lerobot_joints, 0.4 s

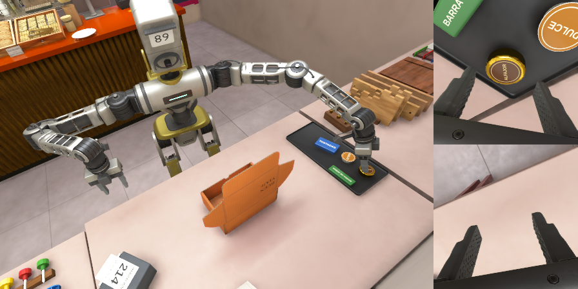R joints 80 87 -70 132 -84 98 -135, 299 -330 136, 0 0 -100, 0 100 0, 60. L joints 98 56 -119 47 -82 60 -147, 555 585 64, 26 22 -94, -66 75 0, 67. Torso joints 331. Base. Camera 917 -79 829, -67 17 -72, 36 93 -12
{"right_j1.pos": 80.2, "right_j2.pos": 86.9, "right_j3.pos": -70.5, "right_j4.pos": 131.9, "right_j5.pos": -83.8, "right_j6.pos": 97.8, "right_j7.pos": -134.7, "right_grip.pos": 55, "left_j1.pos": 97.8, "left_j2.pos": 56.1, "left_j3.pos": -118.8, "left_j4.pos": 46.9, "left_j5.pos": -82.0, "left_j6.pos": 59.8, "left_j7.pos": -147.1, "left_grip.pos": 61, "t1.pos": 330.6, "forward.pos": 0.0, "left.pos": 0.0, "turn_left.pos": 0.0}

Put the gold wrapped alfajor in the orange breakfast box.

{"right_j1.pos": 80.2, "right_j2.pos": 86.9, "right_j3.pos": -70.5, "right_j4.pos": 132.0, "right_j5.pos": -83.8, "right_j6.pos": 97.8, "right_j7.pos": -134.7, "right_grip.pos": 55, "left_j1.pos": 88.8, "left_j2.pos": 50.4, "left_j3.pos": -115.7, "left_j4.pos": 34.4, "left_j5.pos": -76.8, "left_j6.pos": 56.5, "left_j7.pos": -153.8, "left_grip.pos": 59, "t1.pos": 330.6, "forward.pos": 0.1, "left.pos": 0.0, "turn_left.pos": 0.0}
